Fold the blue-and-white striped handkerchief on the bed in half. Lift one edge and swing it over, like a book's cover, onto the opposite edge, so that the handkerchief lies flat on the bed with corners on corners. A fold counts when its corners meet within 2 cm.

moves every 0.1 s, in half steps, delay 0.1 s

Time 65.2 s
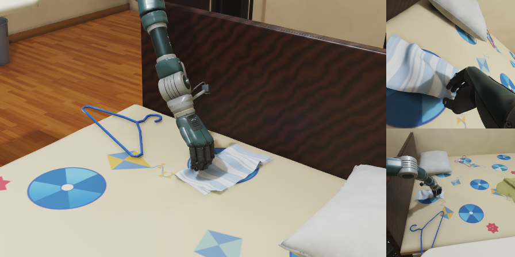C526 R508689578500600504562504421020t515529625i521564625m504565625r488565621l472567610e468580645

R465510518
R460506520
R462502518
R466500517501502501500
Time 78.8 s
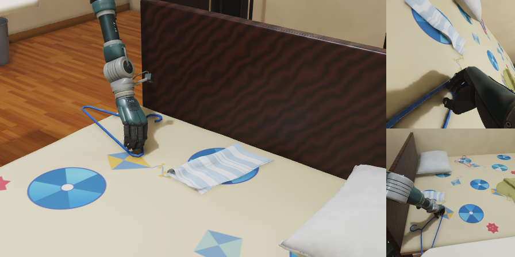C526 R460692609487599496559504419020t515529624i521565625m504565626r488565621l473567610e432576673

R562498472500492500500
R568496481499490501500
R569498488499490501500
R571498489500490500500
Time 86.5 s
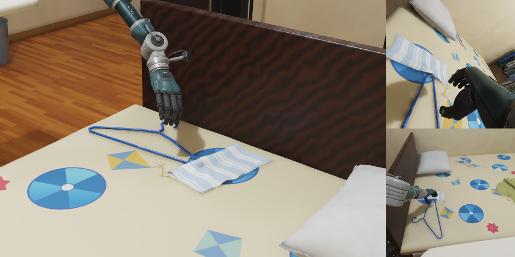C526 R483669611497597476545480413060t515509624i521584625m504584625r488585622l473587609e424573686

R483508539
hold
hold
R500498500
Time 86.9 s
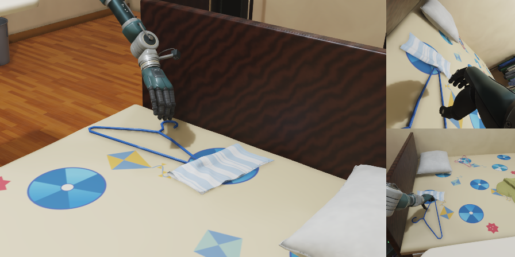C526 R480670618499597474549478416060t515509624i521584625m504584625r488585622l473587609e422573690

hold
R501498501
hold
hold
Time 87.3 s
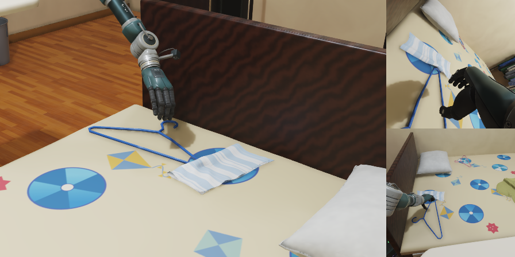C526 R480670618499597474549478415060t515509624i521584625m504584625r488585622l473587609e423573690

hold
hold
hold
hold
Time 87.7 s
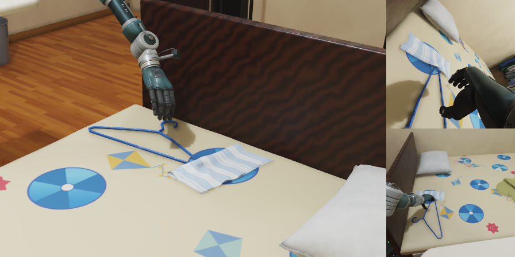C526 R480670618499597474549478415060t515509624i521584625m504584625r488585622l473587609e423573690

hold
hold
hold
hold
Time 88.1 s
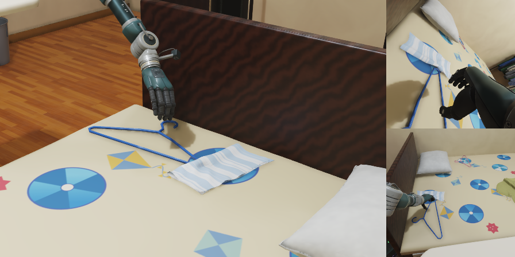C526 R480670618499597474549478415060t515509624i521584625m504584625r488585622l473587609e423573690

done
